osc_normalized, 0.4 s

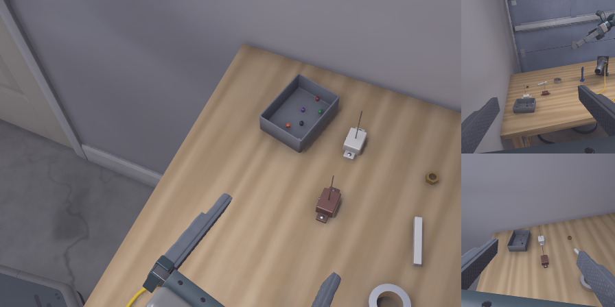R 610 -396 298, 74 51 -44, 43 -86 -27, 128. L 518 239 357, 49 -85 -21, -87 -50 2, 128. Camera 490 -593 864, 21 48 -85, 88 -48 -6

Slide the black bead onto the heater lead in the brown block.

[0.303, 0.262, -0.087, -0.081, 0.132, -0.089, -1.00, 0.002, -0.001, -0.001, 0.000, 0.000, 0.000, -1.00]
